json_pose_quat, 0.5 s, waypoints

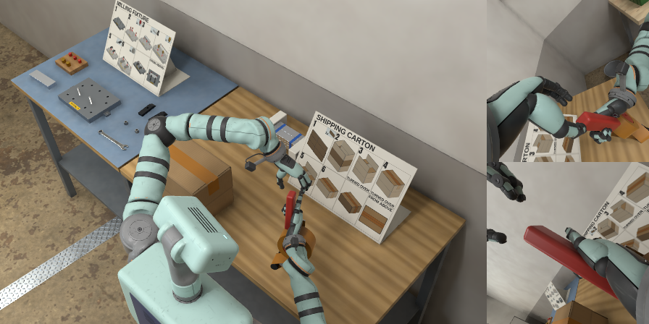R 439 122 323, 0 94 34, 100 3 -9, 0, tips 54 81 66, 18 34 66, 4 34 61. L 440 73 426, 0 0 -100, -42 91 0, 43, tips 13 -11 104, 18 -67 105, 4 -67 105. Base. Camera -345 -603 1643, 46 51 -73, 71 -71 -5
{"right": {"position": [0.439, 0.122, 0.323], "rotation": [0.605, -0.425, -0.388, -0.551], "gripper": 0.000, "thumb": [0.054, 0.081, 0.066], "index": [0.018, 0.034, 0.066], "middle": [0.004, 0.034, 0.061]}, "left": {"position": [0.440, 0.073, 0.426], "rotation": [0.001, -0.217, 0.976, 0.001], "gripper": 0.043, "thumb": [0.013, -0.011, 0.104], "index": [0.018, -0.067, 0.105], "middle": [0.004, -0.067, 0.105]}, "base": [0.000, 0.000, 0.000]}

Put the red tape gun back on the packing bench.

{"right": {"position": [0.439, 0.123, 0.323], "rotation": [0.606, -0.427, -0.392, -0.544], "thumb": [0.054, 0.080, 0.067], "index": [0.018, 0.034, 0.061], "middle": [0.004, 0.036, 0.054]}, "left": {"position": [0.440, 0.079, 0.372], "gripper": 0.035, "thumb": [0.013, -0.018, 0.104], "index": [0.018, -0.061, 0.105], "middle": [0.004, -0.062, 0.105]}, "base": [0.000, -0.001, 0.000]}
